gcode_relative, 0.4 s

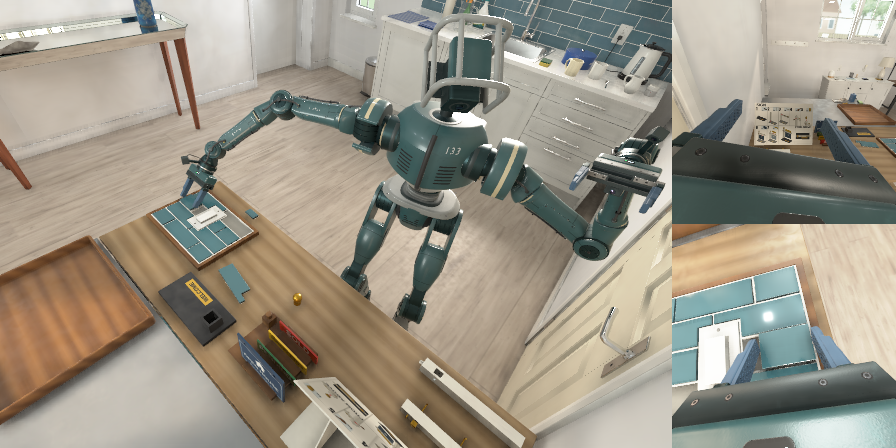R 384 -760 42, 64 -18 -75, -27 -96 0, 72. L 323 380 548, 95 -32 -7, -32 -93 -18, 110. Base. Camera 1057 99 936, -66 -26 -70, -45 89 9

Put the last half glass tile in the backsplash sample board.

T1 G91 G1 X-0.4 Y0.1 Z-6.0 A0.0 B0.0 C0.0 S62.9
